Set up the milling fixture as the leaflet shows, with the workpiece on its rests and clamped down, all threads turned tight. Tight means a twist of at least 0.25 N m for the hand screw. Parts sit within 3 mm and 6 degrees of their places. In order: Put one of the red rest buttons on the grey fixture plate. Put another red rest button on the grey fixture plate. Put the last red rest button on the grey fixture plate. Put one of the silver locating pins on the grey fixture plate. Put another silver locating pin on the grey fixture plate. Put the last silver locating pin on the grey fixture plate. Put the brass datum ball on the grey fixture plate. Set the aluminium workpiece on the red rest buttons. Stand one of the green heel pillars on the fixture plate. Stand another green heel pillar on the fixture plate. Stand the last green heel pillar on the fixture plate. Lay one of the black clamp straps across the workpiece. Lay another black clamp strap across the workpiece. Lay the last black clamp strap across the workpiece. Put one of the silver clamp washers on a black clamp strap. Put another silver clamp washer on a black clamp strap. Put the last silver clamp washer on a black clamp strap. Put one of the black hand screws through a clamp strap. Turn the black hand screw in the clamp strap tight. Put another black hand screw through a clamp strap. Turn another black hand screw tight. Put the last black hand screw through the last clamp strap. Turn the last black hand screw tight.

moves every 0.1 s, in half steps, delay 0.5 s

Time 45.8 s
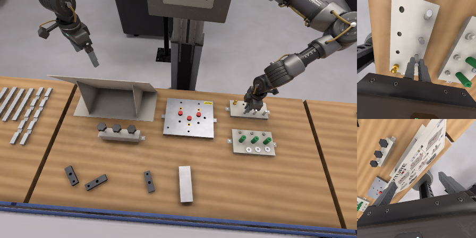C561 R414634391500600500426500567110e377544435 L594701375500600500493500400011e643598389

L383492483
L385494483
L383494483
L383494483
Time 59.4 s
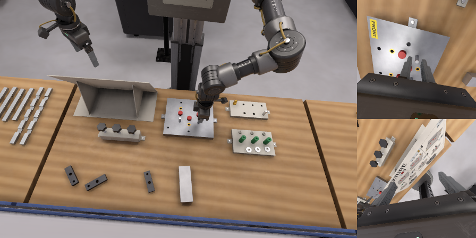C561 R413635391500600500426500567110e376544435 L534697359500600500493500400024e587599365

L619500519e607490548
L619502519e603486554
L621502519
L621504519
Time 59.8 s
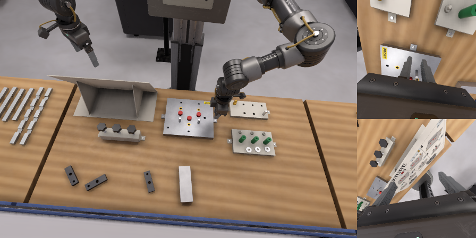C561 R414634391500600500426500567110e377544435 L554693362499600500493500400028e608595368

L619502519
L619504519
L611506519
L603512516e560494568
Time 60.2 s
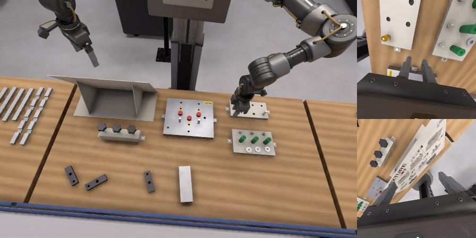C561 R414634391500600500426500567110e376544435 L578693366500600500492500400028e629593378

L581514513
L554514507
L526512504
L512508501
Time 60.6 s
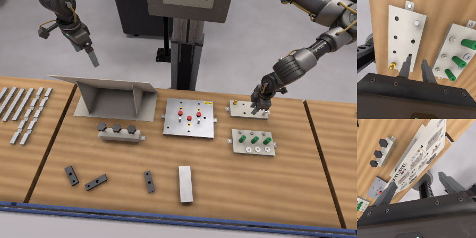C561 R414634391500600500426500567110e376544435 L602694370499600500492500400028e648592393

hold
hold
L500500500
hold
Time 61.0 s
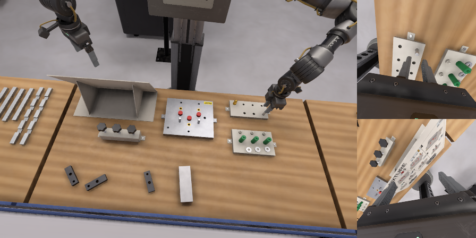C561 R414634391500600500426500567110e377544435 L618697373499600500492500400028e657591404

hold
L500512500
L500524500
L500532500
L500532500
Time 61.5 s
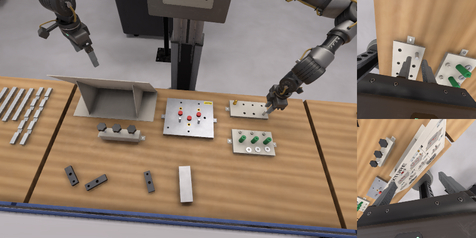C561 R414634391500600500426500567110e377544435 L620698373500600500492500400028e658592405

L500526500
L500520500
hold
hold
hold
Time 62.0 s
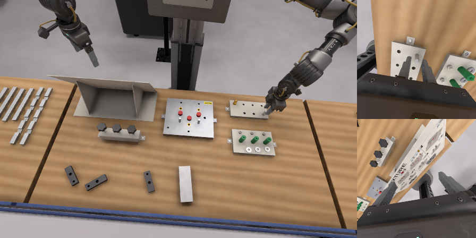C561 R414634391500600500426500567110e377544435 L620702373500600500493500400028e657594404

L500500500500500500472
hold
hold
hold
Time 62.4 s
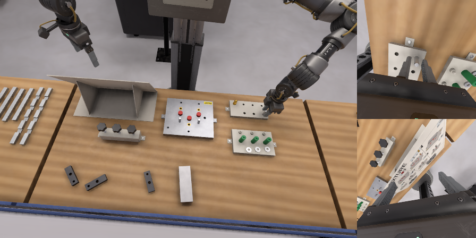C561 R414634391500600500426500567110e377544435 L620706373500600500493500400028e656596403

hold
hold
hold
hold
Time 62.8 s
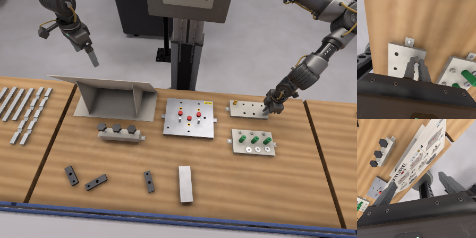C561 R414634391500600500426500567110e377544435 L620706373500600500493500400011e656596403

L500480502
L496460502
L472450498
L442454497e480480471
L410466493e453484441
L390476489
L378486491
L378490491
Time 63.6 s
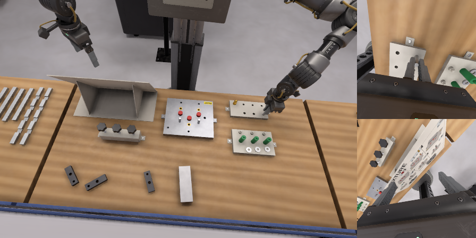C561 R414635391500600500426500567110e377544435 L620702373500600500493500400011e657594404

L376492491
L378494493
L378494493e392506435
L378496491e387502441
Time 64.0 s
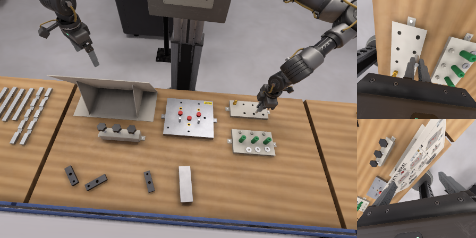C561 R414634391500600500426500567110e377544435 L604695372500600500493500400011e649592394

L378496489e383502449
L378498491
L390500491
L402506494
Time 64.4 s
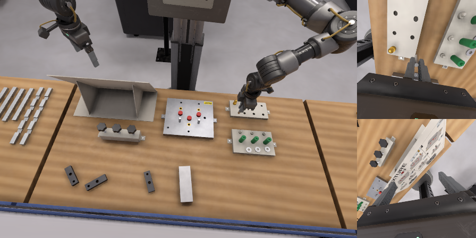C561 R414634391500600500426500567110e377544435 L580693369500600500493500400011e632593379

L432510496
L460512498
L482510499
L492506500
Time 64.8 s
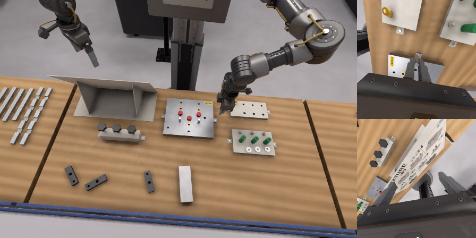C561 R414635391500600500426500567110e377544435 L556693367500600500493500400011e609594369

hold
hold
hold
L500512500
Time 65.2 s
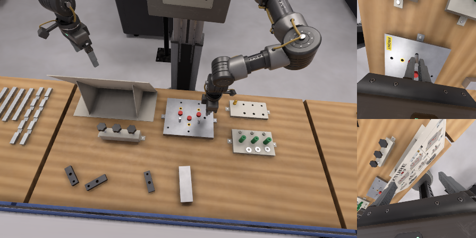C561 R413635391500600500426500567110e377544435 L541695366500600500493500400011e595597365

L502524498
L502530500
L500526500
L500522500
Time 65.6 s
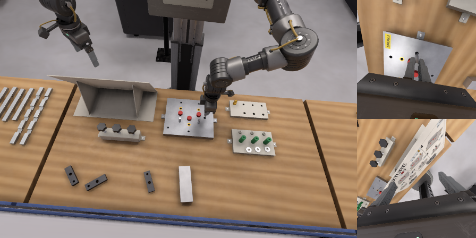C561 R414634391500600500426500567110e377544435 L540695366500600500493500400011e594598365

L500520500
L500518500
L500516500
L500510500e494500500
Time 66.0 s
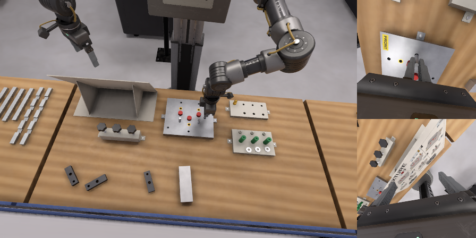C561 R414635391500600500426500567110e377544435 L540700366500600500492500400011e594600366

hold
hold
hold
hold
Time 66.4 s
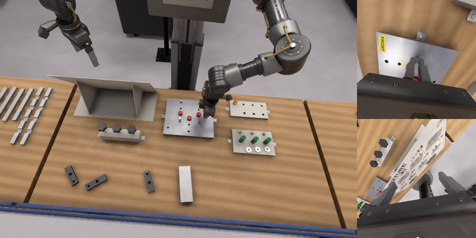C561 R414635391500600500426500567110e377544435 L540704366500600500493500400011e593604366

L500502500500500500513
hold
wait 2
L500488502
L500468502
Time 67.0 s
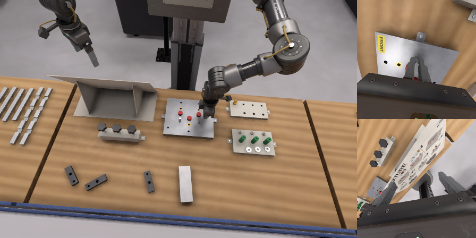C561 R414635391500600500426500567110e376544435 L540704366500600500493500400011e592603366

L510454505500500500510
L527452514
L552460529
L580474543
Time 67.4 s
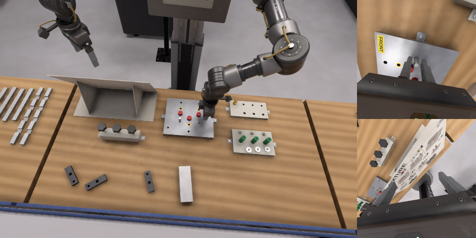C561 R414635391500600500426500567110e376544435 L540705366500600500493500400024e592604366

L595488550
L597496552
L595502552e592494532
L597506552
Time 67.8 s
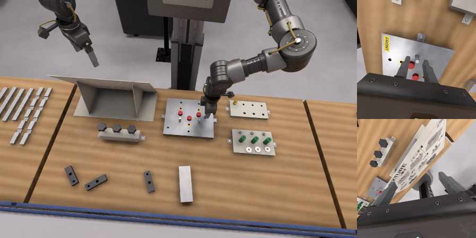C561 R413635391500600500426500567110e376544435 L542697367500600500493500400034e596599366

L595510552
L589514551
L570516538
L545516523
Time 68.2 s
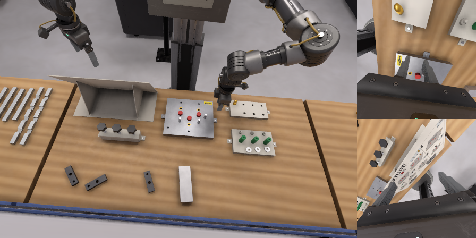C561 R414634391500600500426500567110e376544435 L559694376500600500493500400034e612597370

L521514511
L508508504
L502504502
hold
